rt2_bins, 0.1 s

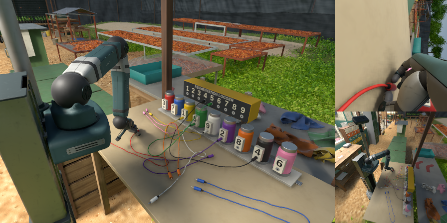R 398 310 861, 65 -4 -76, 8 100 1, 12, tips 17 28 106, 17 66 107, 6 43 74. Base. Camera 5 -672 1540, 46 76 -46, 85 -52 0

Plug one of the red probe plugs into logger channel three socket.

0 128 128 128 128 128 128 233 129 129 127 129 126 127 128 128 127 128 128 128
